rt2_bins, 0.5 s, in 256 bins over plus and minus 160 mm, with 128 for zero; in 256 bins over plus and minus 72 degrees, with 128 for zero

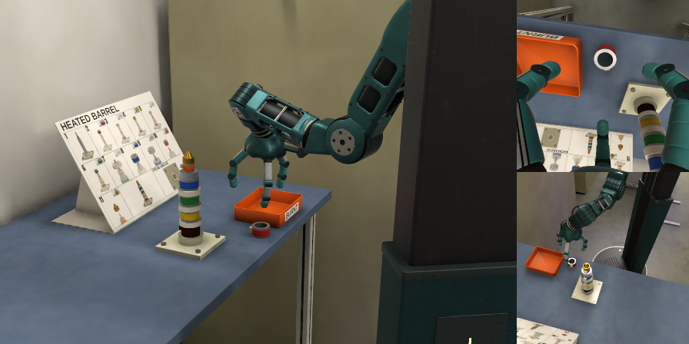R 433 258 122, 14 10 -99, -57 82 1, 112, tips 0 -67 153, 54 31 153, -55 32 153. Base. Camera -1011 436 652, 94 -11 -32, -12 -99 0

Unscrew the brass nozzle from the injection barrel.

0 125 136 184 120 135 201 126 128 139 128 116 121 124 140 121 125 128 128 128
